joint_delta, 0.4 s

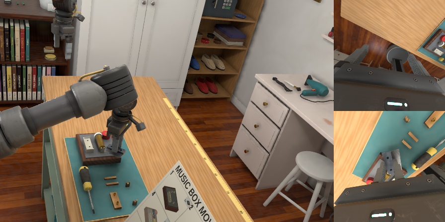R joints 115 13 -124 90 -63 24 40, 570 -152 103, 0 -1 -100, -82 -58 0, 21. L joints 139 28 -134 89 -74 42 140, 546 319 278, 0 0 -100, 0 -100 0, 110. Torso joints 698. Base. Camera -24 -1012 910, 59 63 -51, 79 -58 20

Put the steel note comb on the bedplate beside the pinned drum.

R536441460543580517062490 L501501500501500500501500 B500500500
